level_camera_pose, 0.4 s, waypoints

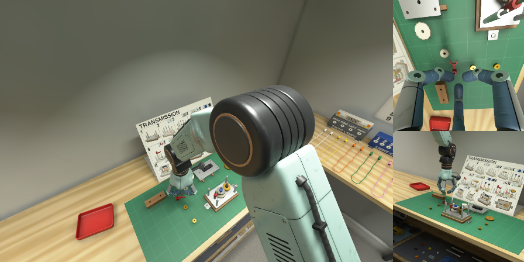R -58 654 364, 0 100 1, 1 1 -100, 18, tips 0 -17 132, 14 8 132, -15 9 132. Base. Camera 724, 0 66 75, 100 0 0
R486663341500600501501501400018t500500500i500500500m500500500 B500500500

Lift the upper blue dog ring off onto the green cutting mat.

R517655343500600500486500401018
